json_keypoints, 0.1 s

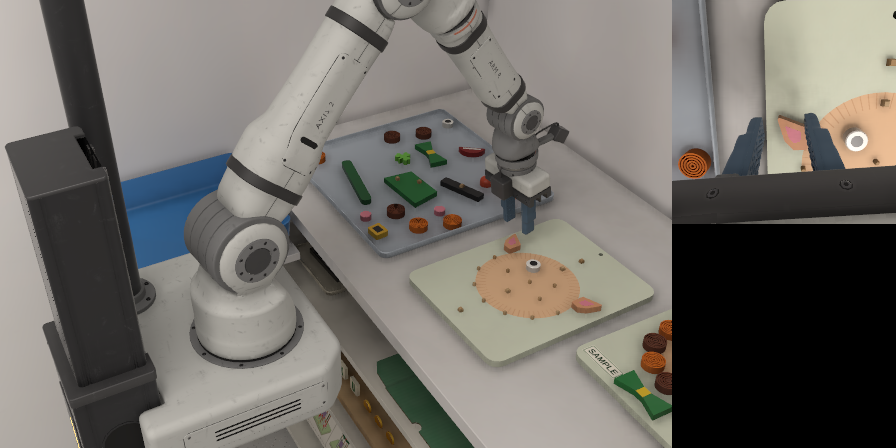R 592 64 899, 15 2 -99, 11 -99 0, 36. Base. Camera -240 -937 1808, 35 73 -58, 89 -45 -3
{"arm": {"points": [573.3, 61.8, 1017.9, 588.3, 92.1, 899.4, 594.7, 36.4, 899.2]}, "base": [0.0, 0.0, 0.000]}

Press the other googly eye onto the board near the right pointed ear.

{"arm": {"points": [586.2, 115.4, 1017.8, 604.8, 147.2, 900.2, 611.6, 91.6, 899.6]}, "base": [-0.1, 0.0, 0.000]}
